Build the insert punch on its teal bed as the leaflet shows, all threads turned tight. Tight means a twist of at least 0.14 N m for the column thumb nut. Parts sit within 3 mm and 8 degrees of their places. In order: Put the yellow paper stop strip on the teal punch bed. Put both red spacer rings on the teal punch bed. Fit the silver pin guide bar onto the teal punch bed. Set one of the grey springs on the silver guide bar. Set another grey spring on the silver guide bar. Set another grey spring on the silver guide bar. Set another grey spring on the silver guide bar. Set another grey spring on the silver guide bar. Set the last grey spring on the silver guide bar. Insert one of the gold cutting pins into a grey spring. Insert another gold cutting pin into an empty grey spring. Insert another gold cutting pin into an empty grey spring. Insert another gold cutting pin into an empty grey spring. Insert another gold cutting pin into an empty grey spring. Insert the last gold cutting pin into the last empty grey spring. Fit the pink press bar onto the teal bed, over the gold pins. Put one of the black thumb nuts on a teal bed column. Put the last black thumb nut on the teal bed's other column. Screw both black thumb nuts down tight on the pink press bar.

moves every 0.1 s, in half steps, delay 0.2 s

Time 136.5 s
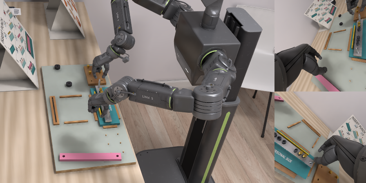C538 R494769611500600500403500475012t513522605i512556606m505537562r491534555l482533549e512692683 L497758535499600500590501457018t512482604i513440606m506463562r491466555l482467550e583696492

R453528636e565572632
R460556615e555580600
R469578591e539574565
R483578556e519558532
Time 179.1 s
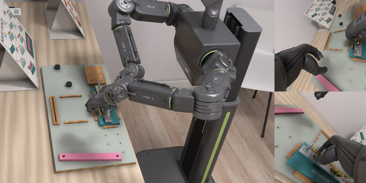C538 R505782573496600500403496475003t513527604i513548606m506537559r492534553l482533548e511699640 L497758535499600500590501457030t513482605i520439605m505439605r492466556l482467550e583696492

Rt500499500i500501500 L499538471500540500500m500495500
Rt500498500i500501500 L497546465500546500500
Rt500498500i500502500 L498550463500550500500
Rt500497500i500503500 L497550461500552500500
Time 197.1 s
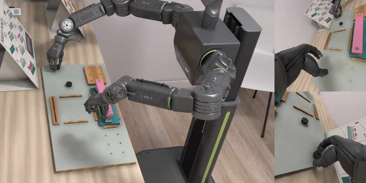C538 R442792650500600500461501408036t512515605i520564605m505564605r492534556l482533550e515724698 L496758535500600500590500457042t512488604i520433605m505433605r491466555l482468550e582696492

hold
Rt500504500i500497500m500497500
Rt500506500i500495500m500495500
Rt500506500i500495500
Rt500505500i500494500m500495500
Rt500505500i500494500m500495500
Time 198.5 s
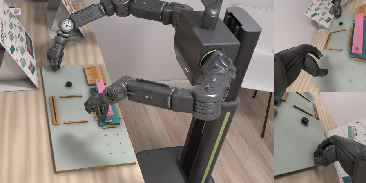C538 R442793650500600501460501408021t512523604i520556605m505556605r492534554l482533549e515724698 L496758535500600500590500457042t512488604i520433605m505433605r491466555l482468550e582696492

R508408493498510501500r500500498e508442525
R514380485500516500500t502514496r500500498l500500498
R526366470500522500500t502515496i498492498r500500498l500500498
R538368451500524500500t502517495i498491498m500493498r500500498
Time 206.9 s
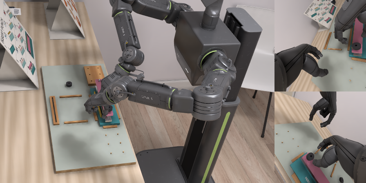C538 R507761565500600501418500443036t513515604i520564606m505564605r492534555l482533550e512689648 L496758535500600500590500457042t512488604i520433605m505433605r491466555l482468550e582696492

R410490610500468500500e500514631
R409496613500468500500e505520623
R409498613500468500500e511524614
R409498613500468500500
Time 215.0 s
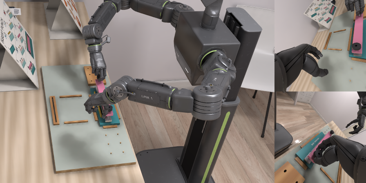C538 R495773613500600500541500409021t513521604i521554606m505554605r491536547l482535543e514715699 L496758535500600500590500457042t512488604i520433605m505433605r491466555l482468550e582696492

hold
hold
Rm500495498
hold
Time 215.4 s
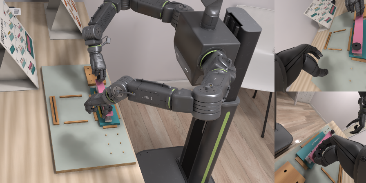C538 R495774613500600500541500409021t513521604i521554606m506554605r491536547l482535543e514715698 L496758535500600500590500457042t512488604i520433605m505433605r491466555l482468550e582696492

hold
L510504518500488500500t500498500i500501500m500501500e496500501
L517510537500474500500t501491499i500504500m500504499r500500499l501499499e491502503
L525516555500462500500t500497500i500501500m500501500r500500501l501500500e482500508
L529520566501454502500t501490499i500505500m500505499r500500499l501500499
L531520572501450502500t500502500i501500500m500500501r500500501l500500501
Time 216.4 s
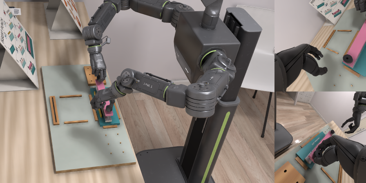C538 R495774613500600500541500409021t513521604i521554606m506554605r491536547l482535543e514715698 L502762548500600499599499490035t513484604i520436605m505436606r491466556l482467550e578696494

Rt503514497m499495498 L530520570503450501500e425490555
L524522553501462502500
L516522535501474502500
L510516518
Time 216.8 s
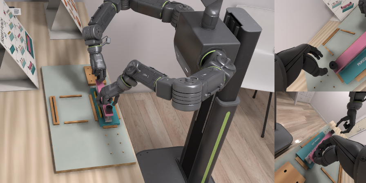C538 R495774613500600500541500409021t513521605i521554606m505554605r491536547l482535543e514715698 L506766560500600500599500517037t513485604i520436605m505436605r491466556l482467550e567696500

R502500499t502515496i498489496m500494497
Rt502517495i498488496m500493497 L503502503
hold
Rt502514496i498490497m500495498
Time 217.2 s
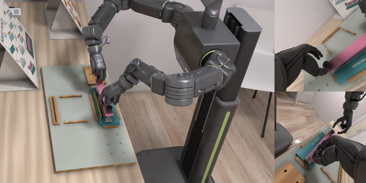C538 R495775613500600500541500409020t513521605i521554606m505554605r491536547l482535543e514715698 L508768563499600500597501525037t513485604i520436605m505436605r491466556l482467550e562696505

Rt503513496
L502502499
L503516501
L503530501
L503536501
L503532501
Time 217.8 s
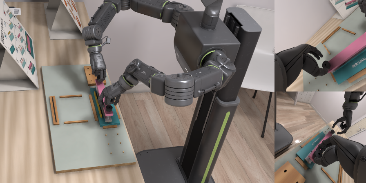C538 R495775613500600500541500409020t513521604i520554606m505554605r491536547l482535543e514716698 L508769563499600500597501525037t513485604i520436605m505436605r491466556l482467550e561697505

L503520501
hold
hold
L502500499
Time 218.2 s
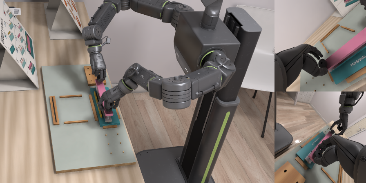C538 R495775613500600500541500409020t513521604i520554606m505554605r491536547l482535543e514716698 L508774563499600500597500525037t513485604i520436605m505436605r491466556l482467550e560700505

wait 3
Rt502516496 L503498501500502500500t500497500i500503500m500502500
Rt502518495i498488496m500493497 L503498501500504500500t500492500i500508500m500508500
L503498501500506500500t500497500i500504500m500504500
Rt502518495 L502498499500506500500t500493499i500503499m500503499r500500499l500500499
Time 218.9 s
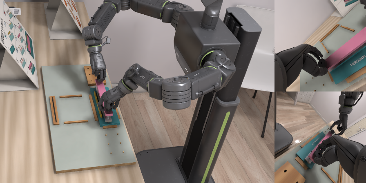C538 R495775613500600500541500409020t513521604i521554606m505554605r491536547l482535543e514716698 L508775563499600500597500525034t513484604i520437605m505436605r491466556l482467550e560700505

L502498499500506500500t501485496i499505498m500504498r500500497l501500498
L502500499500506500500t502477493i499509498m499509497
L500498500500506500500t502477492i499508498l501500498
R503498501500502500500t503520494i497487496 L500498500500508500500t502478493i499510498m500508498r500500498l501500498
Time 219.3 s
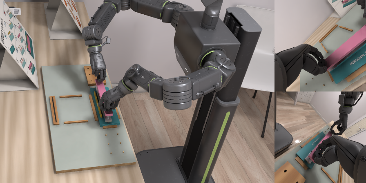C538 R495775613500600500541500409020t512521604i521554606m505554605r491536547l482535543e514716698 L508775563500600500598500522022t513478604i519443604m505443604r491466554l482467549e561700505

R501498502500514500500t503518495i498488496 L500498500500512500500m500508498r500500498e504492499
R500500500500532500500i498488496 L500498500500524500500i499510497r500500498l500500498
R498500501500566500500 L500500500500558500500t501478492m500508497r500500498l500500498
R499500503501598502500t504522493i497486495m500491497e518456530 L500500500500594500500r500500498
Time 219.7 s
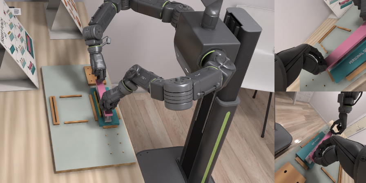C538 R495775613500600500538500408020t512521604i520554606m505554605r491536547l482535543e514715699 L508774563500600500599500517019t514476604i519444605m505444604r492466552l483467547e561700504

R501500502501616502500t503520494i497487496m500493498 L503500501500618500500r500500498l500500498e554502461
R503500501498622501500t503521493i497485495m499492497 L503500501500624500500e540494474
R503500501496616499500t502523492i497484494m499490496e508500512 L503500501501620502500
R500500500496608501500t503525491i497483494 L499500503503610503500t501480493i499511497m500510497r500499498l500499499e506494498
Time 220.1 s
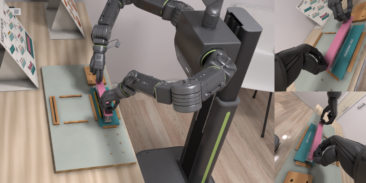C538 R495775613499600503489502401020t514522604i520555606m506554605r491536547l482535543e517710703 L508775563501600499595498469019t513475604i520444604m505443604r492466550l482467545e567698500

R500498500497602503500 L496498501503600503500
R500498500497602503500 L499498503503600503500
R498500501497616503500e470522449 L499498503503616501500
R500500500499630503500e457488415 L501500504504632499500
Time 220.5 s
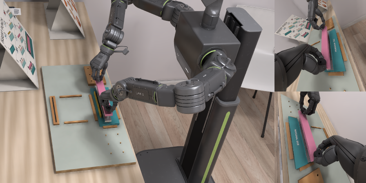C538 R495775613501600502436502423019t513522604i520554606m505553605r491536547l482535543e517711704 L508775563501600498562498421019t513476604i520444604m506444604r492466548l482466544e570698499

R501500497499640503500e449432367 L504498505504646499500
R501500497501646502500e458370324 L504498505506652498500
R498498501503648503500e481344300 L506498504506654498500e410518579
R499498504504636505500e504362311 L506498504505640496500e414488588
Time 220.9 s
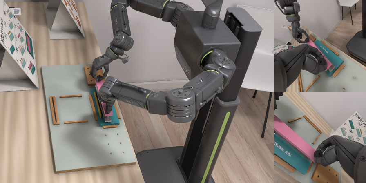C538 R495775613502600499402502481019t511522604i520554606m505554605r491536547l482535543e512710693 L508775563499600497497497400019t514476604i520445604m506444604r492466548l482466543e565709500

R497496505504598507500 L506498504503598497500t501477491m499508497r500499499l500499499
R499496504504556505500t509525491i498485495m500489496e510456423 L506498504501554497500
hold
L506498504
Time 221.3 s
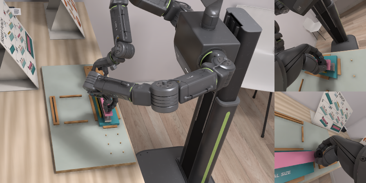C538 R495775613500600499411501545019t509521604i519553606m505554605r491536547l482535543e510689666 L508775563499600500434500425019t513477604i520445604m505444604r492465547l482465543e552710511

hold
hold
R500498500500508500500t504518495i499490497m499494498e501498489 L506500504499508498500t501485495i499505498m500505498r500499500e491488516
R500498500500516500500t501504499i500498499m500499499e502494482 L506500504499516498500t500496500i500501500m500501500r500499500e485478524
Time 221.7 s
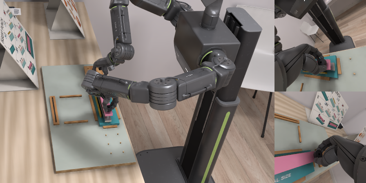C538 R495775613500600500414500551019t512521605i520553606m505553605r491536547l482535543e511687662 L508775563499600500430500428019t513477604i520445604m505445604r492465547l481465543e551709513

R500498500500522500500t500499500i500501500m500501500 L504500505499522498500t500501500i500499500m500499500r500501500e481470532
R500500500501524502500t500499500i499502500m501501500e506492473 L503500503499524498500t500501500i500498500m500498500r500501500e479466537
R502500499500520500500t501499500i499502500m500502500e506488475 L503500501500520500500t499501499i500498500m500497500
R503500501500506500500t501499500i500503500m500502500e511480475 L502498499500508500500t499501499i500497500m500497500e490476520
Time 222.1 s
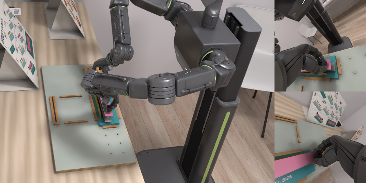C538 R495775613500600500418500557023t511519605i520554606m505554605r491536547l482535543e511686660 L508775563500600501425500434022t514479605i520445604m505444604r492465547l481465543e549706516

R503498501500464500500t501495500i500508500m500507500r500500501l500500501e514468497 L503498501498464501500t499503499i500497500m500497500
R503498501500418500500t501496500m500507500r500498505l501498502 L503498501498418501500t499503500e540510444
R504498501500382500500r500499504l500499504e507484578 L503500501500382500500r500500501l500500501e569530409
R506498500500364500500t501501500m500502500r501498504l500499503e496522628 L504498499502364499500i500498501m500498501l500501503
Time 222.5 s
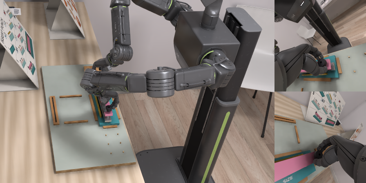C538 R494775613500600500416500555031t512516605i520559606m506559605r491536547l482535543e513683657 L508775563499600500427500432028t514482604i520441604m505441604r492465547l482465543e548701519

R506498500500358500500r500499504e495564668 L502498499502356499500i500498501r500501505l501502503e583510413
R504498501500356500500r500499504l500500501e503592685 L501496502502356499500i500498501r500501504l500501503
R501498504499360503500r500501503l500500501e517598671 L501496504503360501500t499500500m501499500r500501506e569470449
R498498507497366503500r500500502e528590645 L502496506503366503500i500499500m501499500l500500501
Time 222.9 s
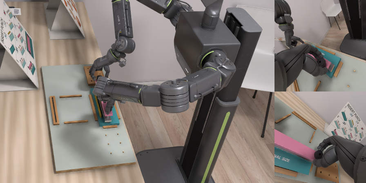C538 R495775613501600501401502486035t512516605i520563606m506562605r492533553l482533547e513683673 L508775563500600498490498401032t513484604i520439605m505439605r492466550l482466545e559703505

R497498505497386503500r500500501l501500501e527566605 L502494506505386503500r500500503l501501504
R497498505497410503500l501500501e522542564 L504492505507412502500l501501503e491386549
R497498503496430501500l500500501 L505494503506432500500r500500501l501500503e491422541
R498498501498442501500l500500501 L507496502504442499500l500500501e505486503
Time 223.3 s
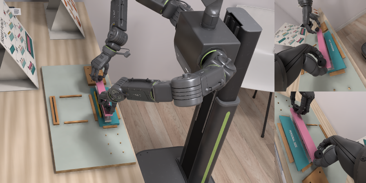C538 R495775613501600502433502426034t513516605i520563606m506562605r492534555l482533548e515697697 L508775563500600498556498417033t513484604i520438605m506438605r492466554l482467548e567694502

R499498498498446501500l500500501 L505498503502446499500
R501498497498442501500l500500501e499486492 L502498499501440502500
R499498498500432500500e497524505 L499498498501430504500
R500496500498420501500e493566511 L497496499501418504500
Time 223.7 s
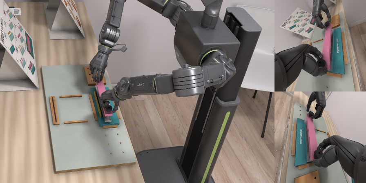C538 R495775613500600501461501408034t513516605i520563606m506562605r492534555l482533549e517697700 L509775564502600500580499439033t513484604i520438605m506438605r492466555l482467550e567687504

R501498502498408501500l501500501 L496496501501406504500
R503498501497388499500 L496496501501388502500
R504498501497372499500 L498498501501372502500e432524548
R506496498497360497500 L500498500501362502500e412486584
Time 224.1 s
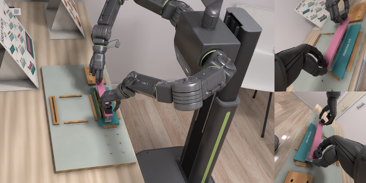C538 R494775613499600502503502400034t513516605i520563606m506562605r492534555l482533550e516703701 L508775563501600500598499479033t513484604i520438605m506438605r492466555l482467550e567696500

R506496498497356497500e460530406 L503498501499358503500e403446619
R506496498497354497500e459502385 L503498501498356501500e408418647
R506496498497366499500e464476381 L504496501496368501500e426414649
R504496499497406499500 L504494499496406501500
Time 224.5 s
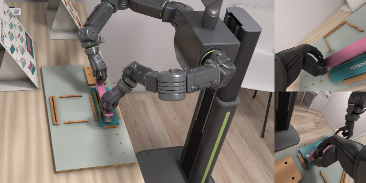C538 R495775614500600501569501428034t513516605i520563606m506562605r492534556l482533550e512712693 L508775563501600502586498550033t513484604i520438605m506438605r492466555l482467550e556697510

R502496499500448500500 L503494497496446501500
Le491486530
Re497494486
hold
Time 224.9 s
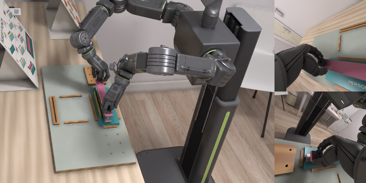C538 R495775613500600499595499470034t513516605i520563606m506562605r492534556l482533550e507710679 L508775563499600501552500585033t513484604i520438605m506438605r492466555l482467550e547686528

hold
hold
hold
hold
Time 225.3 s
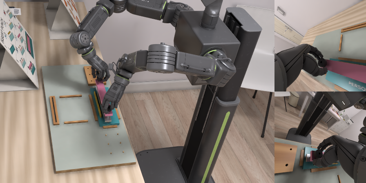C538 R495775613500600500596500472034t513516605i520563606m506562605r492534556l482533550e507709677 L508775563500600500550500586033t513484604i520438605m506438605r492466555l482467550e546685530

L502500499
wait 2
R504498499500492500500t500504500i500494500m500496500e500488487 L502498499500492500500t500497500i500504500m500503500
R504498499500484500500t500506500i500493500m500495500e497478473 L504498499500486500500t500496500i500505500m500504500e497494516
R504498499500478500500i500493499m500495500e497470465 L504498499500480500500i500505500e495490523
R504498499500478500500t500505500i500495499m500495500e498468463 L502498499500478500500t500496500i500505500m500504500e494486527
R504498499500482500500i500498499m500497500 L500498500500480500500i500505500m500504500e494486525
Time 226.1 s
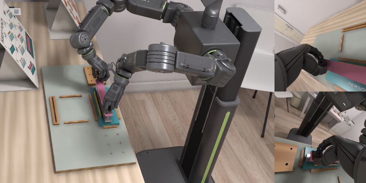C538 R495775613500600500597500476026t513520605i520558606m506559605r492534556l482533550e507707676 L508775563500600500547500588027t513481604i520442605m506441605r492466555l482467550e546685530

R502498499501488502500t501509498i500494499m500496499r500500499l500500499e500478475 L499498498t500497500i500502500m500504500
R503498501501498502500t501519494i499489497m499493497r500500497l500500498 L502498499500498500500t501497500i499502500m500501500e498490513
R502498499500512500500t502525490i498486496m499490495 L502498499500514500500t502487497i499507498m499504498r500500498l500500498e503490503
R502498499500550500500m499490495l500500498 L502500499500550500500t502482495i499509497m499506497l501500498
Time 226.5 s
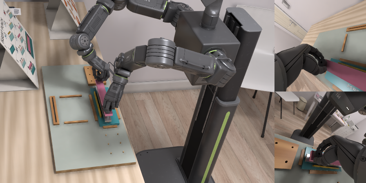C538 R495775613500600500599500485022t513522605i520556605m505556605r492534555l482533550e507703671 L508775563500600500538500593023t512480604i520444606m506444605r492466555l482467550e545683534

R504498499500590500500t502524490i498485495m500488495r500500498l501500498e512516578 L500500500500590500500t502483495r500500497
R504498499500622500500t502524491m500489496r500500498e521530613 L502498499500620500500t502482495i499510497m500507498l501499498e545502415
R501498497500636500500r500500498l501500498 L503498501500636500500t503480494i498511497m500507498r500500498e560538372
R499498498498642501500r500500498l500500498e536500608 L503498503501642502500t503477492i498512496m500508497r500500498l500500498e578576343
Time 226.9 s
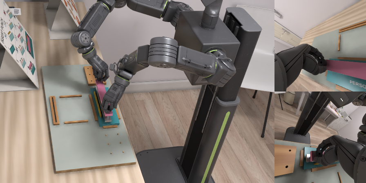C538 R495775613499600501591501458019t512523604i521555605m505555604r492533552l482533547e508702676 L508775563500600500563500578020t512478604i520445605m505446604r492466553l483467548e547681532

R499498498498642501500e538480588 L503498501501642502500t504475491i498514495m500509496r500500498l500500498e591598343
R499498498496634501500t505525491r500500498l500500498e535466566 L502498499501634504500t504476491m500510496r500500498e593598368
R499498498496626501500 L502500499501626504500r499500498l500500498e586584397
R499498498496608501500e520396477 L502500499501610504500r499500498e564562432
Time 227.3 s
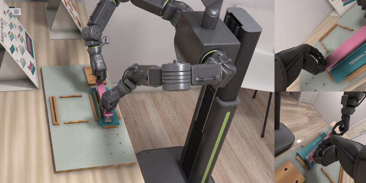C538 R495775613499600502536502407019t512523604i522554605m505554604r492533550l482533545e513702693 L508775563502600500599498513019t511477604i520445605m505445604r492466551l483467546e558688511

R500498500496588501500t502524491m500492497r500501499l500501499e514390449 L502498499501590504500e544540460
R504498499496570499500e509432465 L503498501501572502500
R504498499497560499500t501523492i496487496m501494498 L503500501503562501500
R502498499497558499500r500501499l500501499e498546532 L501500504502558499500t505478492i497515495r500499499l500499499
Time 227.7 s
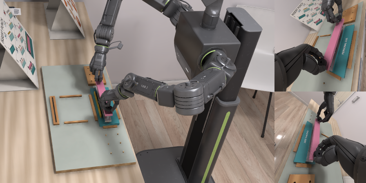C538 R495775613499600501479501402019t514523604i522554605m504553604r492534548l482534543e516689694 L508775563500600499590499456019t511476604i521445605m505445604r491467549l482467544e569699498

R500498500498564501500i497488496 L503498501502562499500
R498498501499576503500t506521493i498488496 L501500502500572500500
R498498501499586504500t507520494i498489497r499501499 L503500501500584500500
R498498501501602504500m499493497 L503500503501600502500
